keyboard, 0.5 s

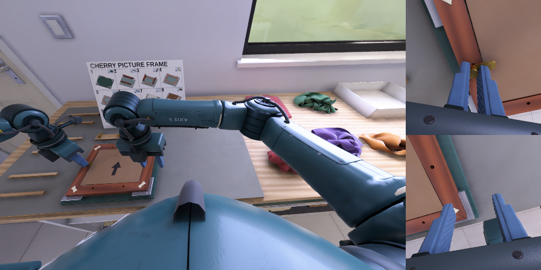R -161 381 225, 0 100 0, 100 0 -2, 46. L -436 428 255, 0 100 0, 90 0 -44, 11. Base. Head -4 48. Camera 1321, 0 74 67, 100 0 0

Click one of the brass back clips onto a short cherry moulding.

L> f7 x11
